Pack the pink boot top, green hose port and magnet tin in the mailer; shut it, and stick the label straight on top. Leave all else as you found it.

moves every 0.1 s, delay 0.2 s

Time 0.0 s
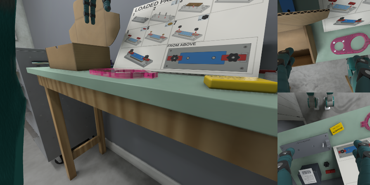C517 R550456278500600501434500575126t500425646i512574647m488574647e594418221 L465464357501600500566500425126t500575645i512426647m488426647e407424312 E548517

hold
R500498500e501502503 L500498500
R500492500e503505508 L500492500e499493499
R499485499e503502510 L499485500e498487500
R499479499501500499500e501496509 L499479499501500499500e498482500
R499473499e498491508 L499474499e498480501
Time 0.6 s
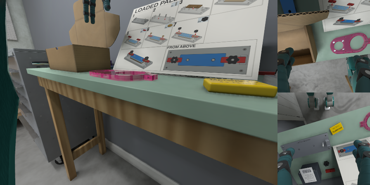C517 R549456278500600500434500575126t500425646i512574647m488574647e594421223 L464463357501600500566500425126t500575645i512426647m488426647e407425312 E548517

R500472499e497488506 L499473499e499480503
R500475500e496486504 L500475500e499480503
R499479500e497484501 L500478500e498481503
R499479500e496483500 L499479500e497482503
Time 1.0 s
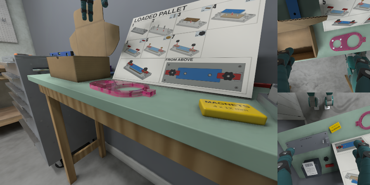C517 R548454277501600502434500575126t500425646i512574647m488574647e593427225 L463462356502600501566500425126t500575645i512426647m488426647e405427311 E548517

R499477500501500499500e495483500 L499478499e497481503
R499479499e495483498 L499479499e496482503
R500481499e495483497 L500481500501500499500e496484505
R500480500e494482497 L500479500e496485506
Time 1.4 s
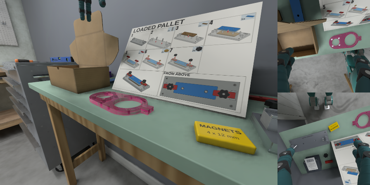C517 R547454276502600502434500575126t500425646i512574647m488574647e590430224 L462463355502600501566500425126t500575645i512426647m488426647e403429312 E548517

R500480501e492483496 L500480500500500500500e498488509
R500482501e492486497 L500483501e499493513
R501487501499500501500e492489495 L501487502499500501500e500501518
R502494502e493491493 L502493502e503510520
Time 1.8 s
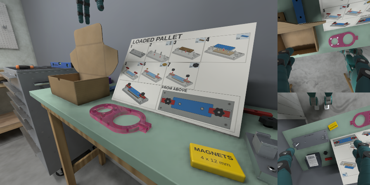C517 R546457275502600502434500575126t500425646i512574647m488574647e586434222 L461465354502600502566500425126t500575645i512426647m488426647e401434314 E548517

R503502503499500501500 L502501502499500501500
R503505502 L502504502
L501501501500500501500
hold
